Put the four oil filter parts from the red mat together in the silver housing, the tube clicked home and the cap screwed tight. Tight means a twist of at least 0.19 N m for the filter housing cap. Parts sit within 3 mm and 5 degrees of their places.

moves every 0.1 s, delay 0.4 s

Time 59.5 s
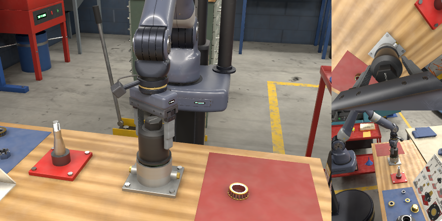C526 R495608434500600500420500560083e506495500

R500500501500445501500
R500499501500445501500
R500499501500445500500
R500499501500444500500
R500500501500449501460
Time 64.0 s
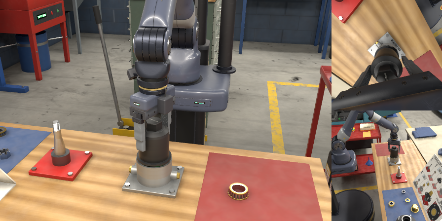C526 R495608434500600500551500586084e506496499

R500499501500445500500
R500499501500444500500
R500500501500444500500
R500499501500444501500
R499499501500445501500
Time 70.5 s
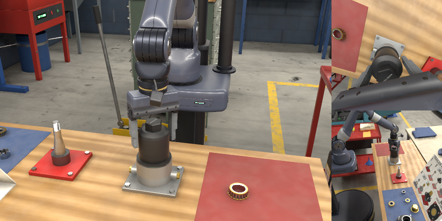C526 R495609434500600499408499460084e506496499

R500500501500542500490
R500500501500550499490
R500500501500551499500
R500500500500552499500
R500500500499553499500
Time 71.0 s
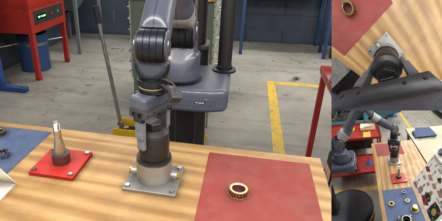C526 R495609434499600500432499427073e506496499

R500500500499552499500
R500500500499552499500
R500500500499551499500
R499500500498552499500
R499500500498552499500
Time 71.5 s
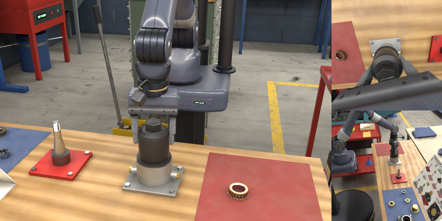C526 R495609434499600500401499514073e506496499

R499500500498551500500
R499500501498552500500
R499500501498552500500
R499500501498552500500
R499500501498551500500
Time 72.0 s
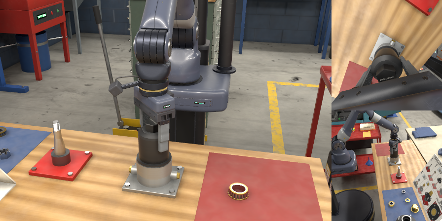C526 R495609434499600501456499590073e506496498

R499500501498548501500
R499500501498543501500
R499500501498536501500
R499500501498528501500
R499500501498521501500
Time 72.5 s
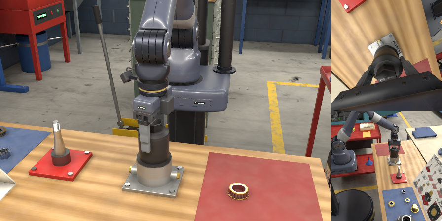C526 R495609434500600501550499586073e506496498

R499500501499515501500
R499500502499509501500
hold
hold
R499499501
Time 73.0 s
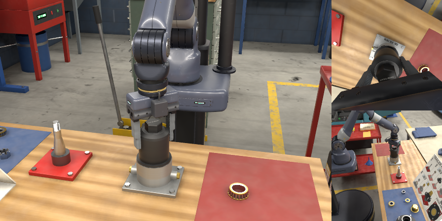C526 R495609434501600501591499542073e505496498

R500498501499501502515
hold
hold
R500499500500500501500
hold
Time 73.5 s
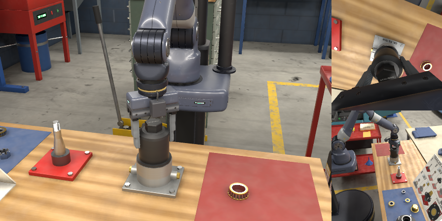C526 R495609434501600500594499535073e505496499

hold
hold
R499486502500500500522
R499471502
R500458501
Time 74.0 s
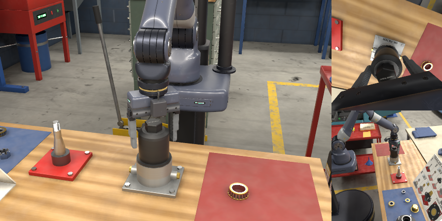C526 R495609434500600500594500535088e506496499

R500452501
R500453501
R499460501
R500472501
R500481501
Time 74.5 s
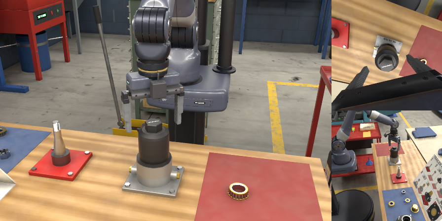C526 R495598434499600500594501535110e507492504

R500491501
hold
hold
hold
hold
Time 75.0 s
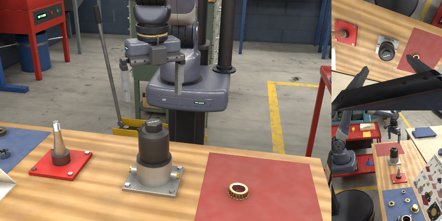C526 R495579434499600500594501535110e508488511

hold
hold
hold
hold
hold
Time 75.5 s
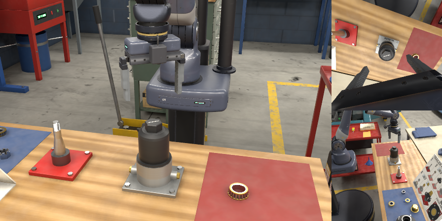C526 R495579434499600500594500535110e508488512

hold
hold
hold
hold
hold
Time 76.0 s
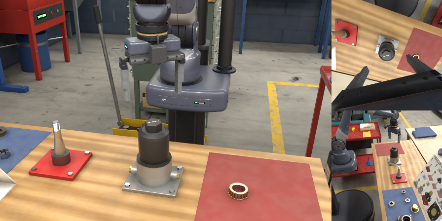C526 R495579434499600500594500535110e508488512

done
